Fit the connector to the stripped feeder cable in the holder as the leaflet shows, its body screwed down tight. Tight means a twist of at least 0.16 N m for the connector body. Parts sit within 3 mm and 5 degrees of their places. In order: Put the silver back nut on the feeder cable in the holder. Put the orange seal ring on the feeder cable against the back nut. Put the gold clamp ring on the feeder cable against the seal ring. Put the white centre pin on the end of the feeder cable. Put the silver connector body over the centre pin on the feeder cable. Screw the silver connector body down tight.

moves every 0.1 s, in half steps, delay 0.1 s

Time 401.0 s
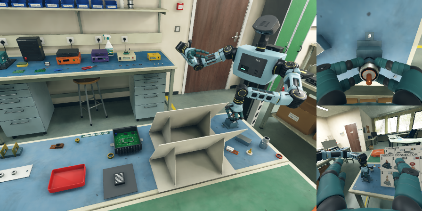C533 R575599556551507414414513450112t519434631i519566631m481566631r481434631e595641642 L633683494500600500472500596018t519517608i519483608m481483608r481517608e708631480

L503514501
L503514501
L503514501
L502512499
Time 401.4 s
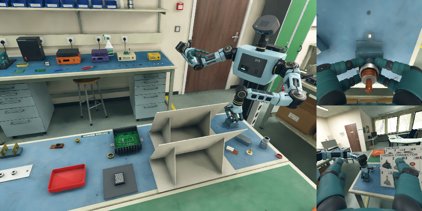C533 R575599556551507414414513450112t519434631i519566631m481566631r481434631e595641642 L633686494500600500471500596018t519517608i519483608m481483608r481517608e709631481

L502510499
L503506501
L503504501
hold
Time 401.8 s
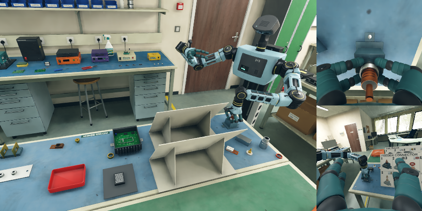C533 R575599556551507414414513450112t519434631i519566631m481566631r481434631e595641642 L633688494500600500472500596018t519517608i519483608m481483608r481517608e709632481

hold
Lt500497498i500506497m500506497r500494497
Lt500501500i500500499m500500499r500500499
Lt500507501i500494501m500494501r500507501
Lt500508502i500492502m500492502r500509502
Lt500508502i500491502m500491502r500509502
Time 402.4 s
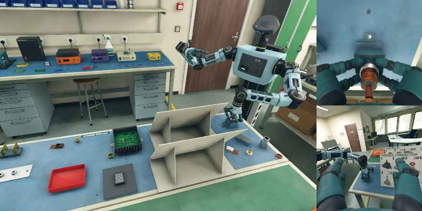C533 R575599556551507414414513450112t519434631i519566631m481566631r481434631e595641642 L633687494500600500472500596023t519520608i519481608m481481608r481519608e709632481

Lt500507502i500492502m500492502r500508502
Li500493502m500493502r500506502
L503504501t500504502r500505502
Li500495502m500495502r500505502
Lt500504502i500495502
Lt500504502r500505502
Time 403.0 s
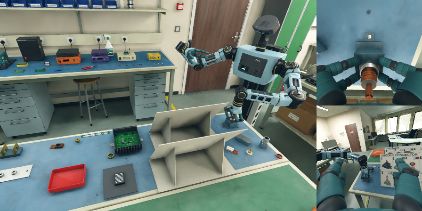C533 R575599556551507414414513450112t519434631i519566631m481566631r481434631e595641642 L633687494500600500472500596035t519525610i519475610m481475610r481525610e709632481

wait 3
L503486501
L503462501
L504432500500498500500m500498500
L508410493498492504500t500498499i500502499m500503499r500497499
L528410468488470511500t500494497i500509496m500509496r500491496
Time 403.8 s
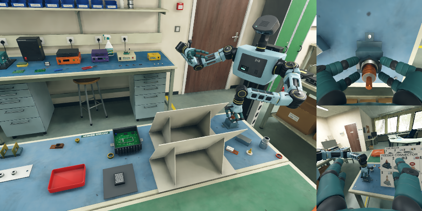C533 R574599556551507414414513450112t519434631i519566631m481566631r481434631e595641642 L633683494500600500471500596038t519527611i519473611m481473611r481527611e709630480

L552424438477444525500t500498499i500503499m500503499r500497499
L568450414473424537500t500495497i500508496m500507496r500493496
L577474405471414546500t500502500i500496501m500496501r500504501
L579490404480408549500
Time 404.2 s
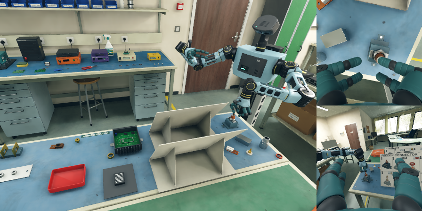C533 R574599556551507414414513450112t519434631i519566631m481566631r481434631e595641642 L639670486490599489449504586028t519523609i519479609m481479608r481522609e719626476

L578500407489406550500
L576508408503402545500
L576514408514400540500
L576518408521400536500
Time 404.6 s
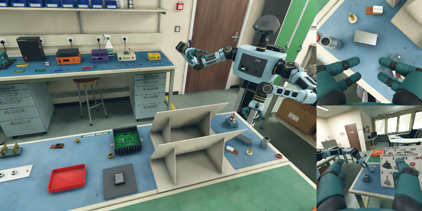C533 R575599556551507414414513450112t519434631i519566631m481566631r481434631e595641642 L650669470475593472414491550034t519525609i519475610m481475609r481525610e740624476

L576520408525398536500
L579524409527398531500
L580526406528396528500
L581532405523394524500
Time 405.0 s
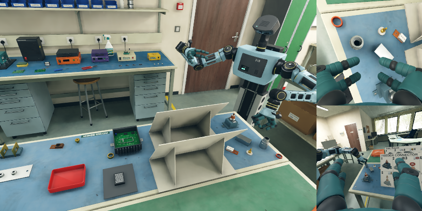C533 R575599556551507414414513450112t519434631i519566631m481566631r481434631e595641642 L662673455473591469405470495034t519525609i519475610m481475609r481526610e753620479

L584540401517394522500
L583550404508400523500
L579558409501410522500
L561556430498432520500
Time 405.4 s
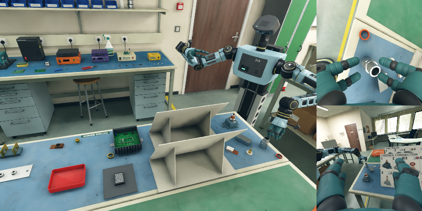C533 R575599556551507414414513450112t519434631i519566631m481566631r481434631e595641642 L676680438480591465433461437034t519525609i519475610m481475609r481526610e760618481

L541548455496454514500
L522532478498474508500
hold
hold
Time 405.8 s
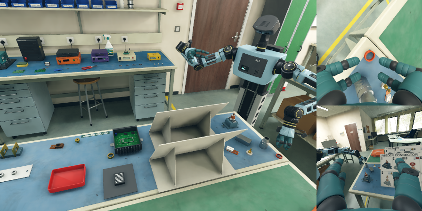C533 R575599556551507414414513450112t519434631i519566631m481566631r481434631e595641642 L683687430483590459455456422034t519525609i519475610m481475609r481526610e761618482

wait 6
L499498503
hold
hold
L496506493515500494500t500498499i500502499m500502499r500498499
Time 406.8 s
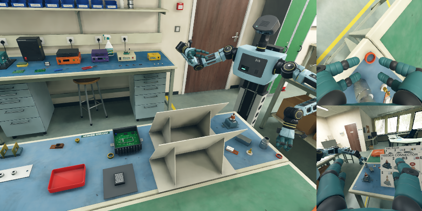C533 R575599556551507414414513450112t519434631i519566631m481566631r481434631e595641642 L683688430483590459456456422034t519525609i519475610m481475609r481526610e760619482

L491516484531500487500t500495498i500507497m500507497r500493497
L487526477550500478500t500498499i500503499m500503499r500497499
L484530477561500474500t500495498i500508496m500508496r500493496
L487536485557500479500t500501501i500498501m500498501r500502501
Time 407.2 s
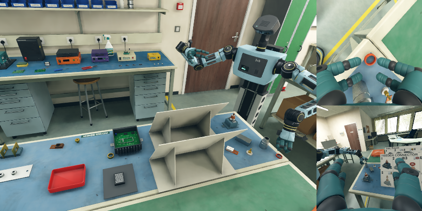C533 R575599556551507414414513450112t519434631i519566631m481566631r481434631e595641642 L682690428489595471454469417027t519522608i519479608m481479608r481522608e754623480

L489538493546500483500r500502501
L493534500526500490500i500496502
L498530504513500495500
hold
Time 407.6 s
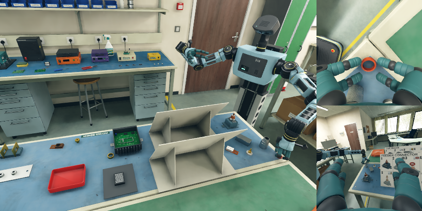C533 R575599556551507414414513450112t519434631i519566631m481566631r481434631e595641642 L680696425499600498452498412029t519522609i519478609m481478608r481522609e738629477

hold
L503504501
hold
hold
Lm500499501r500501501
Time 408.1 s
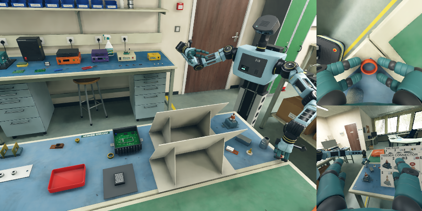C533 R575599556551507414414513450112t519434631i519566631m481566631r481434631e595641642 L680699426499600500452500412029t519523609i519477609m481477608r481523608e736630477

Lt500494500i500506500m500505501r500495501
Lt500488500i500512500m500511501r500489501
Li500512500m500511500r500489500
Lt500499499i500502499m500502499r500498499
L501502502t500499498i500503497m500503498r500497498
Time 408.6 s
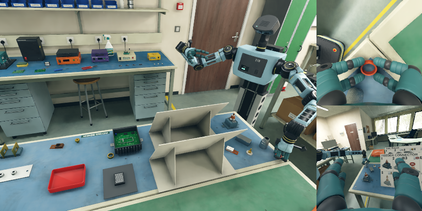C533 R575599556551507414414513450112t519434631i519566631m481566631r481434631e595641642 L680699426499600500452500412011t519513609i519486609m481485609r481515609e736630477

Lt500496496i500506495m500506496r500495496
Li500508495m500507496r500493496
Lt500495497i500507496m500507496r500493496
Li500505497m500506497
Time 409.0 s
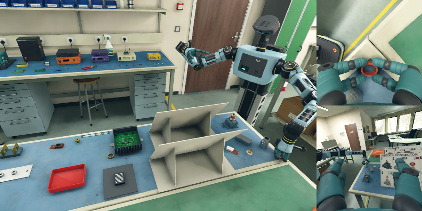C533 R575599556551507414414513450112t519434631i519566631m481566631r481434631e595641642 L680699426500600500452500412008t519513607i519489607m481487607r481513607e736630477

Lt500495498r500494497
hold
hold
L502476503
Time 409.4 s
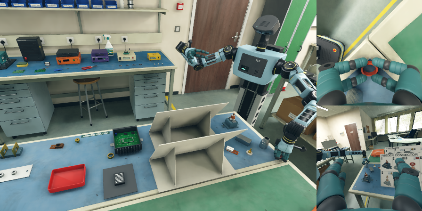C533 R575599556551507414414513450112t519434631i519566631m481566631r481434631e595641642 L680699426500600500452500412007t519512608i519489607m481488607r481512607e736630477

L500450507497500502500
L489412518485500513500i500506496m500506496r500494496
L477386532472500523500
L460378555460500535500
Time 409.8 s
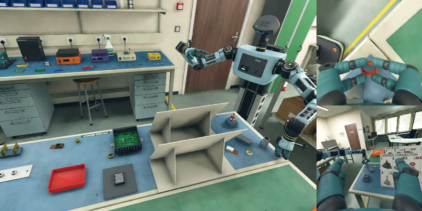C533 R575599556551507414414513450112t519434631i519566631m481566631r481434631e595641642 L680693426498600498452497412006t519511607i519489607m481488607r481512607e739628477

L445386580454500540500
L428404604461502536500
L419424620471502530500e524478505
L413444629e483500494
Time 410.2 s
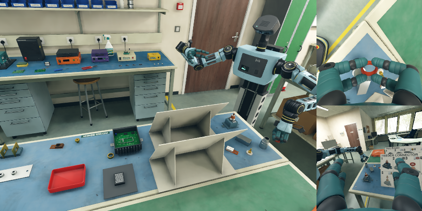C533 R575599556551507414414513450112t519434631i519566631m481566631r481434631e595641642 L670673438478594472456465417006t519511607i519489607m481488607r481511607e754620479

L410460632e451518487
L408472633501500502500e420532481
L409482635507500496500
L409492635521500484500
